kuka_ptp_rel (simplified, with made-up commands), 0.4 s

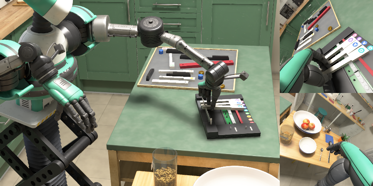R joints 91 95 -51 130 -90 83 -145, 403 -332 269, 1 0 -100, 100 1 1, 96, tips 15 -12 123, 21 106 124, 4 106 125, -13 107 122, -28 104 102. L joints 100 21 -110 48 84 -110 143, 588 283 43, -5 0 -100, 49 -87 -3, 9, tips 14 -35 124, 24 -59 125, 6 -59 125, -10 -43 56, -22 -42 51. Torso joints 229. Base. Camera 1086 -1215 915, -42 78 -46, 89 45 -4

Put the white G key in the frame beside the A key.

L: GRIP(14.9)
L: SET_thumb({thumb_x -0.2, thumb_y 4.8, thumb_z 0.6})
L: SET_index({index_x 0.3, index_y -4.7, index_z 0.4})
L: SET_middle({middle_x 0.1, middle_y -4.8, middle_z 0.4})
